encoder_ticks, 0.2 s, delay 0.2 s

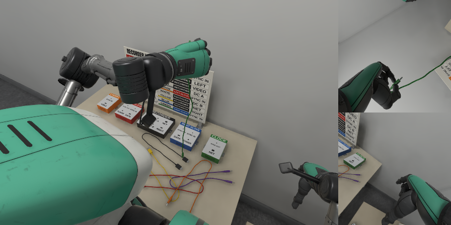R joints 11 50 31 124 58 -105 8, 395 -416 342, 0 0 -100, 100 0 0, 72, tips 15 -12 123, 15 105 124, 6 44 75, -10 40 66, -22 39 59. L joints 120 13 -61 113 45 -104 -10, 393 -38 673, 88 43 -20, -44 90 0, 1, tips 19 -34 107, 19 -55 108, 7 -46 62, -10 -43 56, -22 -42 51. Torso joints 320. Base. Camera -21 -220 917, 61 37 -70, 51 -86 -1
2171,2612,2404,3455,2709,857,2144,72,15,-12,123,15,105,124,6,44,75,-10,40,66,-22,39,59,3412,2199,1357,3332,2561,864,1935,1,19,-34,107,19,-55,108,7,-46,62,-10,-43,56,-22,-42,51,320,0,0,2048

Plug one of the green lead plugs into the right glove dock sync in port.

2171,2612,2404,3455,2709,857,2144,72,15,-12,123,15,106,124,6,44,74,-10,41,66,-22,38,60,3412,2199,1357,3332,2561,864,1935,0,18,-41,103,20,-50,106,7,-45,63,-10,-43,56,-22,-42,52,320,0,0,2048
